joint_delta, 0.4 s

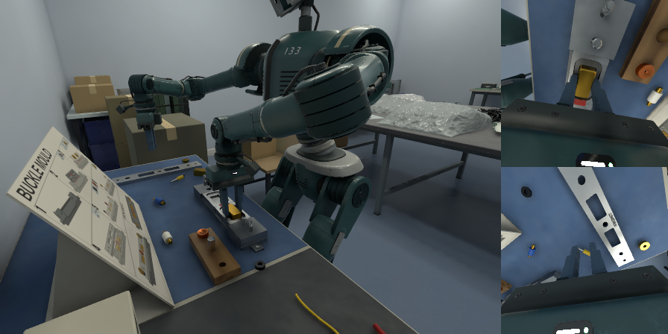R joints 63 58 -61 104 78 -99 -118, 448 -297 933, -1 1 -100, -34 -94 0, 19. L joints 84 34 -108 120 -106 75 -2, 339 103 844, 0 1 -100, 100 -1 0, 27. Torso joints 398. Base. Camera 590 645 1188, -46 -81 -36, -86 50 -3

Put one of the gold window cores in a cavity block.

L500500500501500500500515 B500500500
